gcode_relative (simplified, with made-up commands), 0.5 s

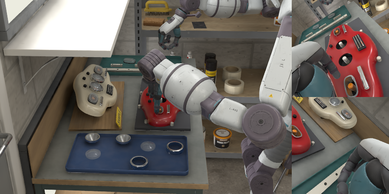R 464 -390 119, 0 0 -100, 91 42 0, 0, tips 24 48 133, 28 65 135, 9 54 86. L 508 116 93, 0 0 -100, -13 99 0, 40, tips 21 -16 153, 22 -100 155, 9 -54 93. Base. Camera 452 1592 925, 6 -88 -48, -100 -6 -1

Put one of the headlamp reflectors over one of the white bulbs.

T2 G91 G1 X34.1 Y45.9 Z2.8 A0.0 B0.0 C19.2 S39.9
